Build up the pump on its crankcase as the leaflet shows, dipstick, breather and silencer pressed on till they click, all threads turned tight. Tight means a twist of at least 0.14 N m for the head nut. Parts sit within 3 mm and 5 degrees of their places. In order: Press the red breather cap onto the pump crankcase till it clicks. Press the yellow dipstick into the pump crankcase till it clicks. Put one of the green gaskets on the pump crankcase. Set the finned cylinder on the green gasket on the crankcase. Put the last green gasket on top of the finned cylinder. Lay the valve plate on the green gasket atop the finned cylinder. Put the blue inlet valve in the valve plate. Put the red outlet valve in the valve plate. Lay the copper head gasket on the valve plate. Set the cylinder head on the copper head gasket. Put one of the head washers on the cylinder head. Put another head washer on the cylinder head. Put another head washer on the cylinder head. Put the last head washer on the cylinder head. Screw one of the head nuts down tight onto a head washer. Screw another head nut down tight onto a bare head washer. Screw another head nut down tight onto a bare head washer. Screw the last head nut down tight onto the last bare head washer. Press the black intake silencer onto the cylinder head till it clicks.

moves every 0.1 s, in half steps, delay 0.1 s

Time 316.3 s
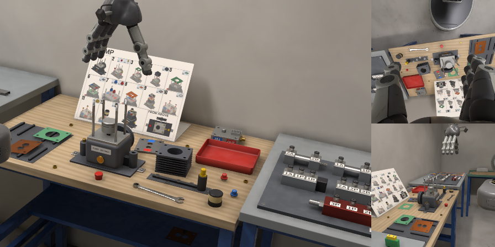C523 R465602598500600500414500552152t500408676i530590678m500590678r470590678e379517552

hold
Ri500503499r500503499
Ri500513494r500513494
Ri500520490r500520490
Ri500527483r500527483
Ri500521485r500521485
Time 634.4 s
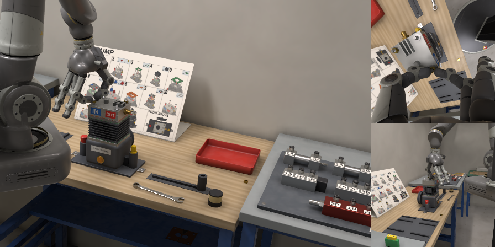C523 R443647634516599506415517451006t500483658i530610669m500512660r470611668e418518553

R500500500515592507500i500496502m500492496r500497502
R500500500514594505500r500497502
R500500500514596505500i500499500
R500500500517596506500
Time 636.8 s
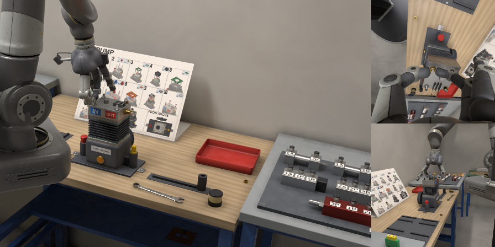C523 R443647634516599506496495600012t500481658i530602674m500516661r470607671e418518553

R500500500485404493500i500514491m500501499r500513490
R500500498486404495500i500514489r500514489
R500500498484406496500i500507494r500510492
R500500500483406494500i500510492r500506495
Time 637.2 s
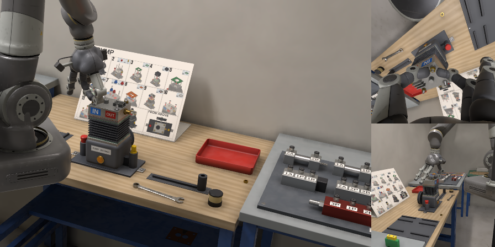C523 R443647634516599506430507571013t500481658i530616664m500517660r470621660e418518553

R500500500483404494500
R500500498484404496500r500502498
R500500498486404495500i500501499
R500500500486404495500i500501499r500501499
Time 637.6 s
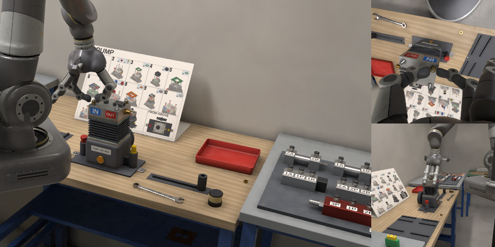C523 R443647634515599506401515505013t500481658i530623658m500517660r470624658e418518553

R500500498485406493500
R500500498483406494500i500502498
R500498498483406494500
R502498500487416495500
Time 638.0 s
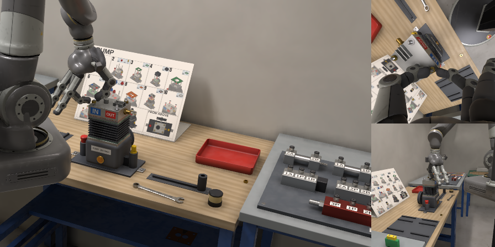C523 R443647633516599505424516437013t500481658i530623659m500517660r470624657e418518553

R502500500494452499500i500503497
hold
hold
hold
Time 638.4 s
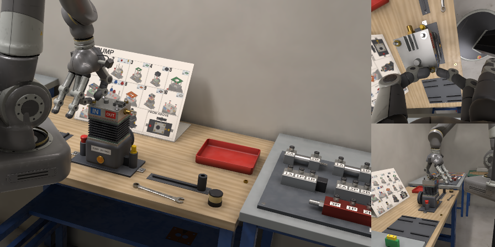C523 R443647634516599506439514422013t500481658i530622659m500517660r470624657e418518553

Rt500505500i500502498m500495500
hold
Rt500505500m500495500
Rt500499500i500503497m500495500
Rt500501498m500497498
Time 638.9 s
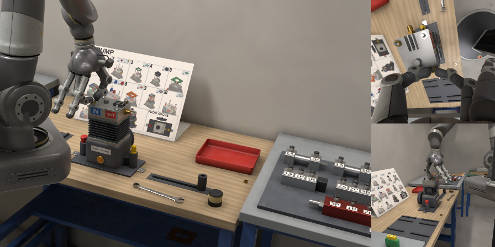C523 R443647634516599506439514422006t500484659i530621660m500513661r470624657e418518553

Rt500503497i500501499m500495496r500495504
Rt500506496i500496503m500493495r500493506
Ri500493505r500492506
R500500500500512500500i500493505r500492506
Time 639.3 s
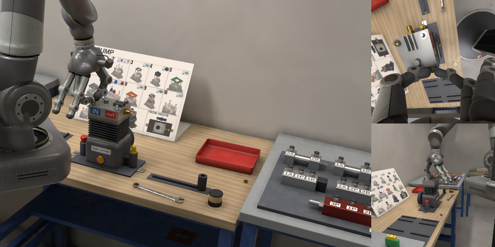C523 R443647634516599506439514422006t500483658i530616664m500512660r470619661e418518553

R498500500506548501500i500496503r500492506
R498500500514582505500r500492505
R498498502516594504500i500501499m500493497r500492505
R500498502514596505500r500492505
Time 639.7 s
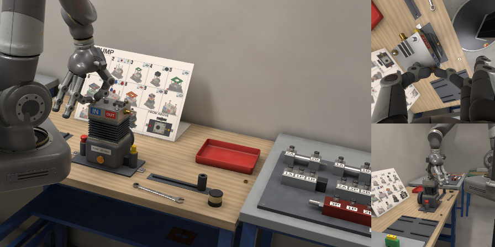C523 R443647634516599506412517455006t500483658i530608670m500512660r470609668e418518553

R500500502517598506500r500492505
R500500502517596506500i500502498r500492504
R500500502516596504500r500492504
R502500502514596505500
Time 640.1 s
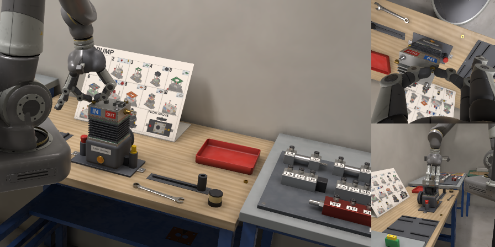C523 R443647634516599506405513528006t500483658i530603673m500512660r470599674e418518553

R502500500517596506500
R502500500517596506500
R502500500517596506500
R502500500515596507500
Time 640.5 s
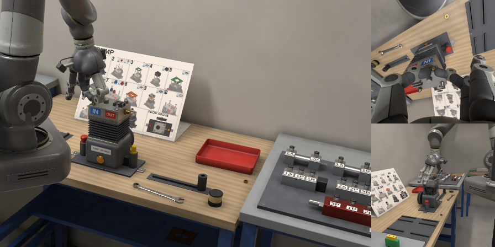C523 R443647634516599506449503586006t500484658i530602674m500513661r470596676e418518553

R502500500514596505500
R502500500514596505500
R502500500516596504500
R502500500517596506500t500504498m500491494r500499500
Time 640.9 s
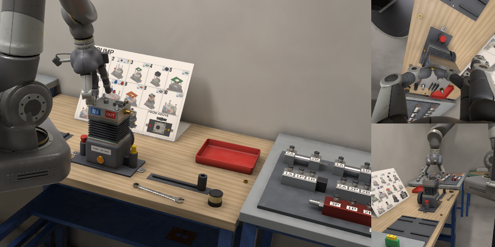C523 R443647634516599505520491598005t500484657i530602674m500513661r470596676e418518554

R502500500513578505500
R502500500506540501500
hold
hold
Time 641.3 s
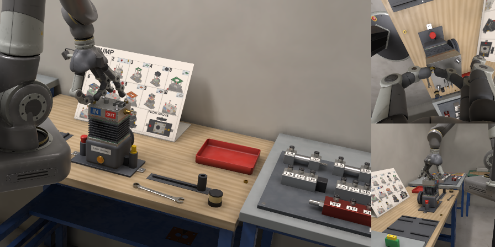C523 R443647634516599505561486578005t500484657i530602674m500513661r470594676e418518554

R502500500500496500500t500503499i500506497m500493496
R502500500500488500500t500501500i500502499m500497499
R502500500494456499500t500499500i500499501m500501500
R500500500487420495500t500498500m500503500
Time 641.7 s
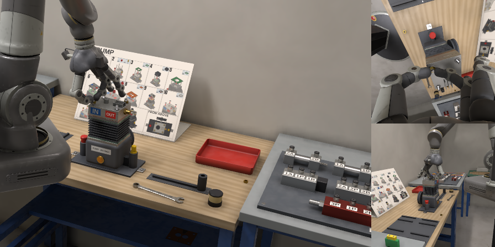C523 R443647634516599506555486583006t500484658i530605672m500513661r470594676e418518553

R498500500483404494500t500497500m500504500
R498500500483404494500
R498500500484406496500t500499500i500509494m500503500r500512494
R500500500486404495500i500512492m500501499r500517491
